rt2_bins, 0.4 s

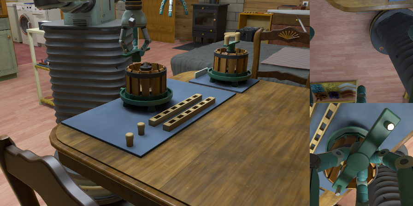R 372 -441 960, 0 -1 -100, -95 32 0, 25, tips 0 -27 146, 14 11 144, -13 9 144. L 413 197 1044, 0 0 -100, 0 -100 0, 142, tips 0 82 147, 71 -41 147, -71 -41 147. Base. Camera 664 -1477 1186, -19 91 -37, 98 20 -1

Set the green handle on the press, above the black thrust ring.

0 134 193 121 129 128 126 237 128 128 128 129 127 128 127 128 128 128 128 128 128 128 128 0 128 128 128 128 128 128 128 128 128 128 128 128
